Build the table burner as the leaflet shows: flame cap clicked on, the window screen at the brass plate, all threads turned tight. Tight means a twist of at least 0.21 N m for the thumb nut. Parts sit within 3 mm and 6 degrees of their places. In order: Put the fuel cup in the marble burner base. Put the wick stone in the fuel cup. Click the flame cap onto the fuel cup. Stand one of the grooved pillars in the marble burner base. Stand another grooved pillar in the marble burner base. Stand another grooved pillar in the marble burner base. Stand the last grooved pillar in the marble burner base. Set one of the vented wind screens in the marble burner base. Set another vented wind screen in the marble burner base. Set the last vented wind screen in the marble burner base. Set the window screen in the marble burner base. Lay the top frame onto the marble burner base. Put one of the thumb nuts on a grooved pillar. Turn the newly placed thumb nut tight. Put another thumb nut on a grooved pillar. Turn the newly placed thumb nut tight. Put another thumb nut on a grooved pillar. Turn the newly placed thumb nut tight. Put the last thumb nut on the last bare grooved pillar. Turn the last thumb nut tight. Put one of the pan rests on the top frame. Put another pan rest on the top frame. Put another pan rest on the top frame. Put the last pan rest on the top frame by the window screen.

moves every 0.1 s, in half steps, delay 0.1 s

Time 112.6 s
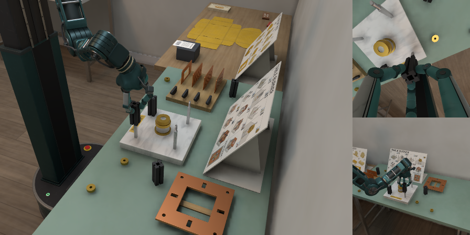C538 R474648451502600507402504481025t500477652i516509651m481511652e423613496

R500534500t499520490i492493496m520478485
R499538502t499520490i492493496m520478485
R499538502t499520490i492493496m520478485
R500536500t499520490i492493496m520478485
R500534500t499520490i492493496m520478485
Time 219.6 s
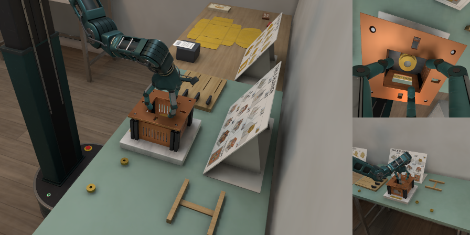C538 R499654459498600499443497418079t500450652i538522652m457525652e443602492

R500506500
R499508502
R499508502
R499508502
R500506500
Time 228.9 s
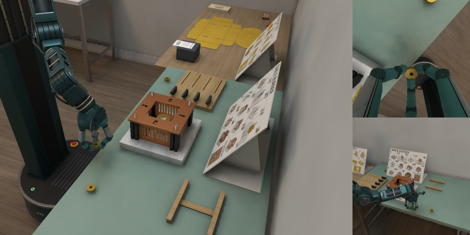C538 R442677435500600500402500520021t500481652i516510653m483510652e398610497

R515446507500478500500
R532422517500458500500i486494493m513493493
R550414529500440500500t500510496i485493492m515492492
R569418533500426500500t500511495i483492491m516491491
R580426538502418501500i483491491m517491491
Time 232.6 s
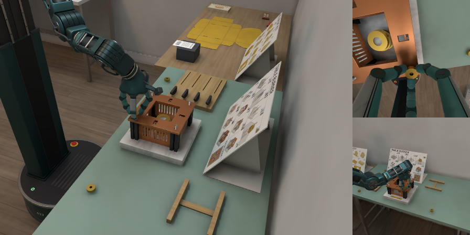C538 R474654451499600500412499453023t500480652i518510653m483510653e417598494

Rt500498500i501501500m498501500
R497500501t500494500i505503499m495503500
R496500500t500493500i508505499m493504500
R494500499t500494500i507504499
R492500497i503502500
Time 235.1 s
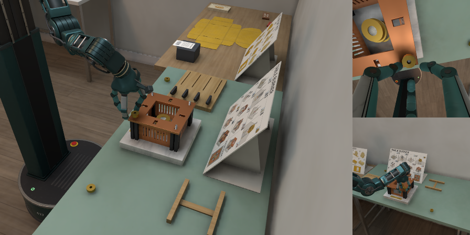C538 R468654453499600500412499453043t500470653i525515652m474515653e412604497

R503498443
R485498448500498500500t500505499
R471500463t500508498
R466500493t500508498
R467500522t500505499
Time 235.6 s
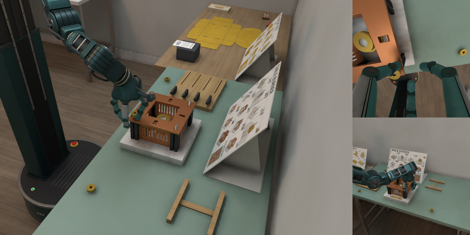C538 R469655442500600501412500452043t500469653i525515652m474515653e415594487

R480500547498498499500t500500501
R495502561t500497501
R513502555502496501500t500494502
R527504536t500491502
R535502505t500495501
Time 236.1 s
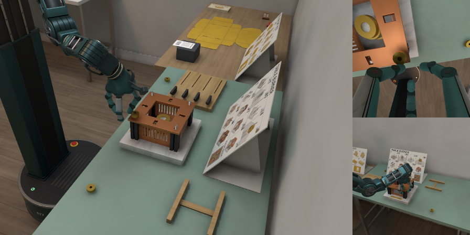C538 R464654452501600500413501451040t500474652i525515652m474515653e410604496

R532500480t500499500
R517498480500498500500t500501500
hold
Rt500502499
Rt500503499
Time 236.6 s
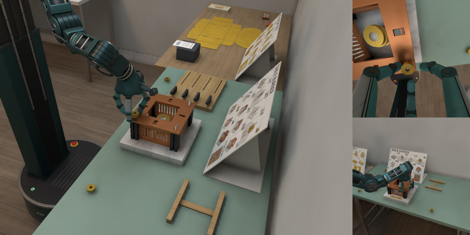C538 R471654451500600500414500449044t500468653i525515652m474515653e415600493

R500500496t500504499
R501502472
R498500450t500504499
R486498447
R470500460500498500500t500509498
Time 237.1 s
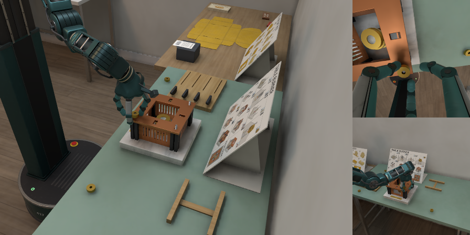C538 R471654446500600500414500449045t500466654i525515652m474515653e416595489

R465502492t500508498
R467498522t500502499
R480498547499498502500t500498500
R496500556t500497501
R512504552t500494502
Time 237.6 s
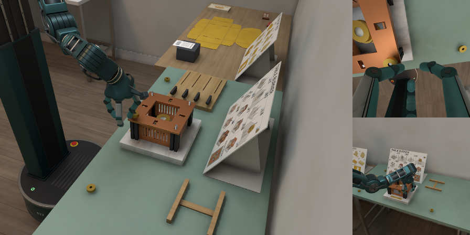C538 R464654445500600500414500448038t500476651i525515652m474515653e411600491

R526504535500498500500t500492503
R533502504500498500500t500496501
R530502478t500499500
R522498457t500501500
R509498444500498500500
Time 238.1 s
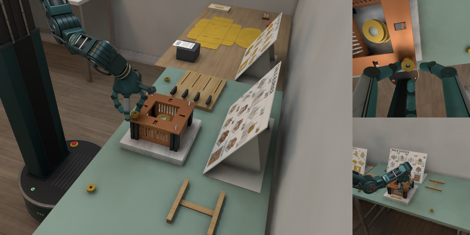C538 R470655451499600500415500447043t500469653i525515652m474515653e414600494

R490498444t500505499
R474500458t500508498
R465502488498498499500t500509497
R466500521t500504499
R476498546500498500500t500499500
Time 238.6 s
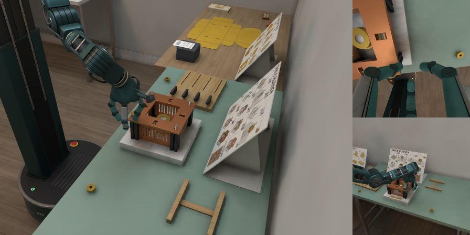C538 R467655441500600500416500446041t500472652i525515652m474515653e415593486

R492500559
R512504552t500494502
R527504536500498500500t500493502
R533500504500498500500t500497501
R530500478t500499500
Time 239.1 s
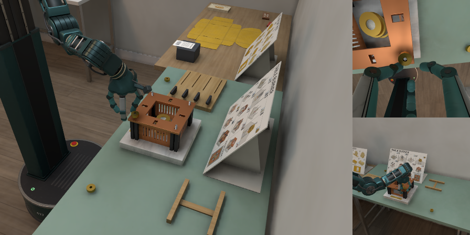C538 R466655453500600500417500445042t500471653i525515652m474515653e412603495

R522498457500498500500t500501500
R510500443
R493500444t500505499
R476500459500500500500t500508498
R466500491500498500500t500508498
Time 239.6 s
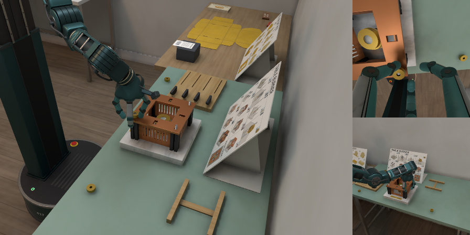C538 R471655443500600500418500443045t500466654i525515652m474515653e417591486

R465498518t500502499
R474500545500498500500t500499500
R490502557t500497501
R510504556t500494502
R526504537500498500500t500493503
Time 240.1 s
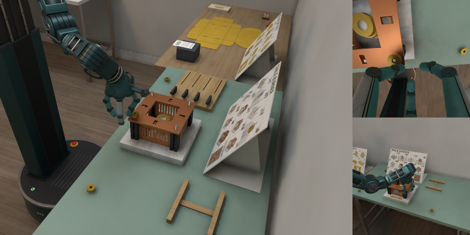C538 R464654448500600500418500442038t500476651i525515652m474515653e411600492

R534502507t500496501
R532500480502498501500t500499500
R522500457t500501499
R511500444500498500500
R493498446t500505499
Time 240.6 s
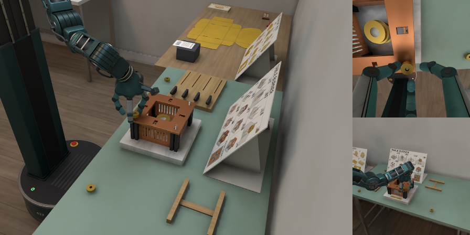C538 R471655449500600501419500441045t500466653i525515652m474515653e416596490

R476498459t500508498
R465500488498498499500t500508498
R466500517t500503499
R475500544t500499500
R487500558502498501500t500497501
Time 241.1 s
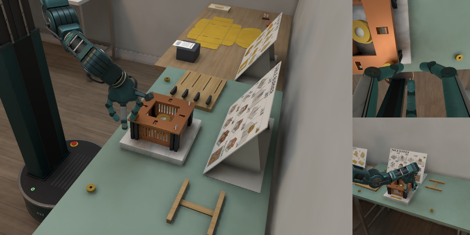C538 R466655442500600500420500440040t500474651i525515652m474515653e414593486

R507504556t500494502
R523504538t500492503
R532502508499498502500t500497501
R532500487
R519498484t500501500
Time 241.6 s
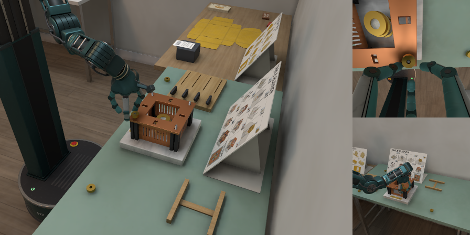C538 R468655452500600500421500439043t500469653i525515652m474515653e414600493

hold
R499500497t500503499
hold
Rt500504499
R501500494t500504499
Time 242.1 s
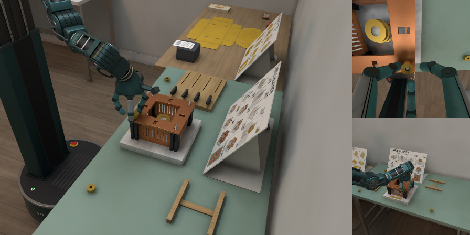C538 R471655450500600500421500438044t500468653i525515652m474515653e416597491

R504500472t500504499
R506498449t500505499
R494498445t500507498
R477500457500500500500t500509497
R465500488t500507498
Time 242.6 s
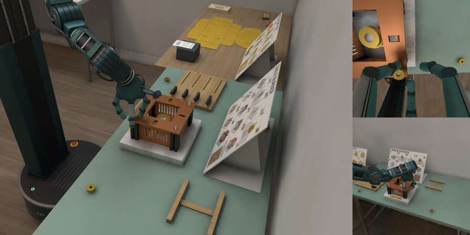C538 R472655443500600500421500438043t500468653i525515652m474515653e419588484

R466498517t500499500
R474500545t500497501
R487500558
R506504555t500495502
R523504538t500493503
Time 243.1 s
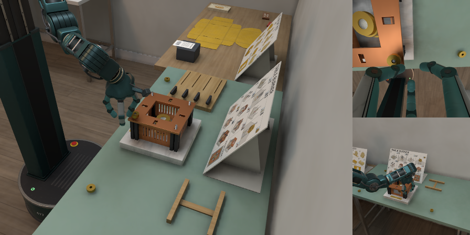C538 R464654447500600499421500439038t500476650i525515652m474515653e412599491

R532502508
R533500481t500499500
R526500458t500501499
R514498443
R494498445
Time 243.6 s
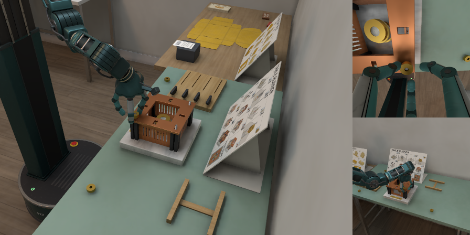C538 R471655448500600500422500438045t500466654i525515652m474515653e417594489

R478500460t500507498
R467500489t500506499
R465498518t500501500
R473500544
R487502558t500497501
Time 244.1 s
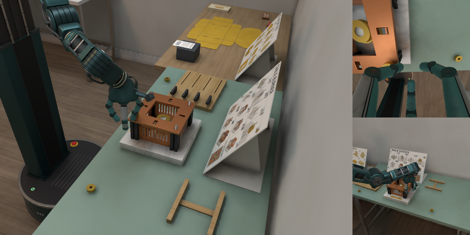C538 R466655441500600500421500438040t500473652i525515652m474515653e415592486

R506504555
R522504540t500492502
R534502509
R535502482t500499500
R526500458t500501500
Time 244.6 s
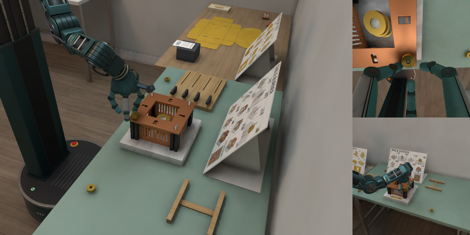C538 R468655452500600500421500438043t500469653i525515652m474515653e414600493

R514498443t500503500
R494498445t500505499
R478500460t500507498
R467500489t500505499
R466498517t500501500
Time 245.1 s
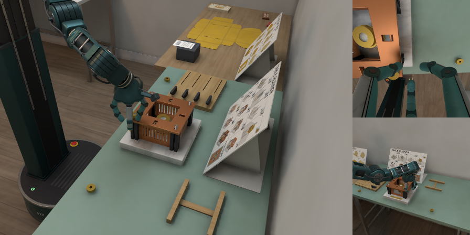C538 R470655441500600500421500438042t500471653i525515652m474515653e418587483

R473500544t500499500
R487500558
R506502555t500495501
R522504540t500492502
R535502512t500492503
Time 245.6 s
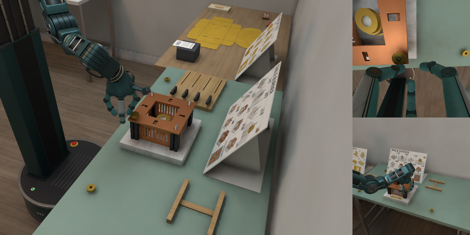C538 R464655450500600500421500439039t500476651i525515652m474515653e412601492

R536502484t500498501
R526500458t500501500
R513500445t500503499
R493498446t500505499
R476498459t500507498
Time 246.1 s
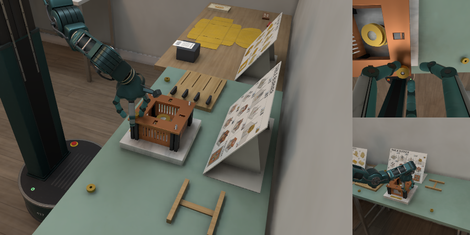C538 R472655445500600500421500438046t500465654i525515652m474515653e419590486

R467498489t500505499
R467498519t500501500
R474500545t500499500
R487502558
R506504555t500495501
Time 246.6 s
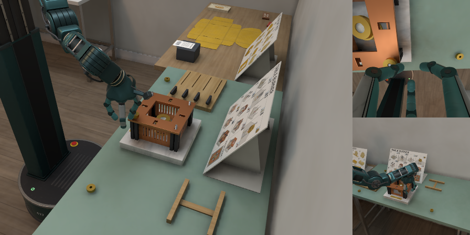C538 R465655444500600499421500439039t500475651i525515652m474515653e413596488

R522504540t500492503
R534502509t500492503
R533502488t500498501
R522498483t500501500
Rt500503499
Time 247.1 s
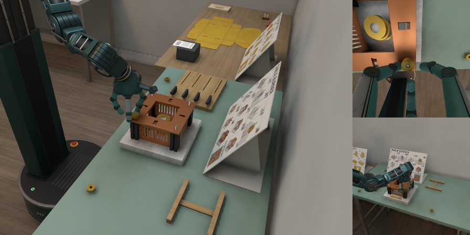C538 R470655451500600500421500438044t500468653i525515652m474515653e415598492

hold
Rt500504498
R499500494t500505498
R502500473t500505498
R503498450t500506498
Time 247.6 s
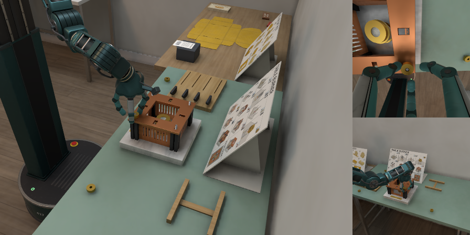C538 R471655450500600500421500438044t500468653i525515652m474515653e416596491

R491498447
R474498458t500509498
R465500488t500508498
R465498518t500500501
R474500545t500497501
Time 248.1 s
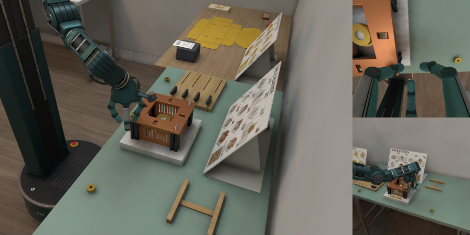C538 R468655440500600500421500438040t500474651i525515652m474515653e417589484

R489500556t500496501
R507502554t500495501
R522504540t500493502
R532502508t500497501
R533500481t500500501
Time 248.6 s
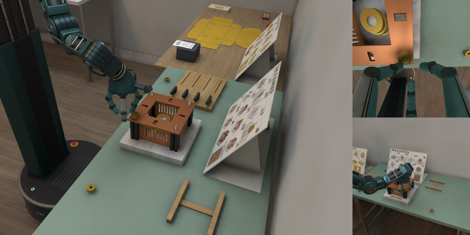C538 R465655451500600500421500438041t500471652i525515652m474515653e412601494

R525498456t500501500
R514498443
R494500445t500506498
R476500459t500508498
R465500488t500507498
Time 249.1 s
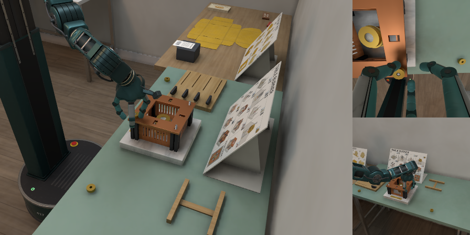C538 R472655443500600500421500438045t500467653i525515652m474515653e419588484

R465498518t500501500
R473500544t500499500
R486500557
R507502554t500496501
R523502538t500494502
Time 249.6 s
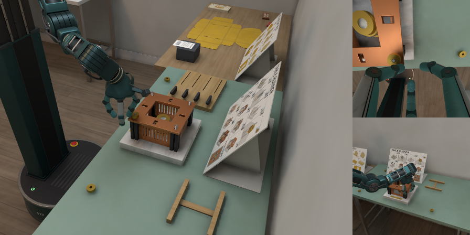C538 R464655447500600499421500439039t500476651i525515652m474515653e412599491

R532500508t500498501
R532502482
R525500456
R516498444t500502499
R505498458t500506498
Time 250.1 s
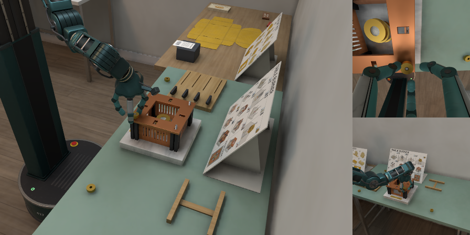C538 R471655449500600500422500438045t500466654i525515652m474515653e417595489

Rt500508498
R496500495t500506498
R497498501t500504499
hold
R497500501
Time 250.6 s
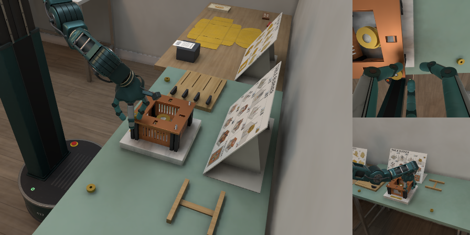C538 R472655443500600500421500438042t500471652i525515652m474515653e419589485

R487500490
R476500482
R467500496
R467498519t500499501
R474500542t500498501
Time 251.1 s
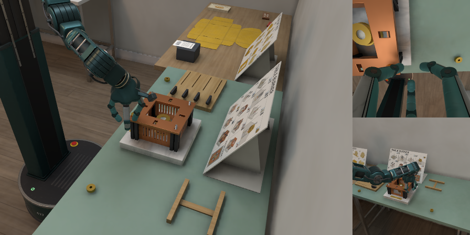C538 R468655441500600500421500438040t500473652i525515652m474515653e416590484

R487500555t500496501
R506502555t500494502
R522502540t500493501
R532502517t500498500
R533502499
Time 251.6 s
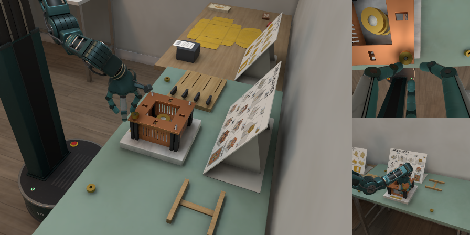C538 R466655453500600500421500438042t500470653i525515652m474515653e412602494

R531500491t500502500
R527500491
R518500494t500501500
R510500499500498500500
R504498500500486500500
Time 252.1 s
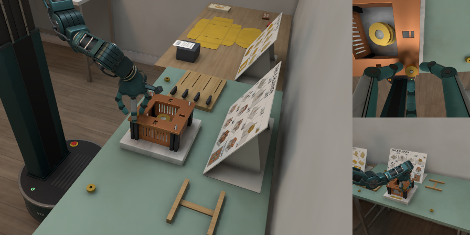C538 R473655451500600500421500438042t500471653i525515652m474515653e418596492

R502498501501470498500
R500500500501458498500
R501500498500452500500
R501500498500456500500
R502500501500464500500
